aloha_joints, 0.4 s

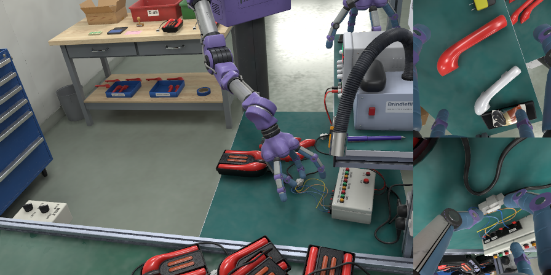R joints 41 9 47 41 -73 -33, 822 -314 33, 46 17 -87, 61 65 45, 83, tips 0 -10 179, 53 7 182, 0 92 179, -138 0 162. L joints 79 -20 39 70 -164 161, 737 14 423, 0 0 -100, -36 -93 0, 195, tips 0 110 179, 110 0 179, 0 -110 179, -110 0 179. Camera 1725 -931 926, -80 29 -53, 41 90 -13
[1.376, -0.354, 0.674, 1.225, -2.866, 2.814, 1.00, 0.000, 0.110, 0.179, 0.110, 0.000, 0.179, 0.000, -0.110, 0.179, -0.110, 0.000, 0.179, 0.710, 0.154, 0.827, 0.723, -1.282, -0.581, 0.43, 0.000, -0.010, 0.179, 0.053, 0.007, 0.182, 0.000, 0.092, 0.179, -0.138, 0.000, 0.162]

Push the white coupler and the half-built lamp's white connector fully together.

[1.381, -0.352, 0.666, 1.214, -2.852, 2.802, 1.00, 0.000, 0.110, 0.179, 0.110, 0.000, 0.179, 0.000, -0.110, 0.179, -0.110, 0.000, 0.179, 0.707, 0.150, 0.820, 0.703, -1.265, -0.588, 0.43, 0.000, -0.011, 0.178, 0.072, 0.006, 0.183, 0.000, 0.092, 0.180, -0.139, 0.000, 0.161]
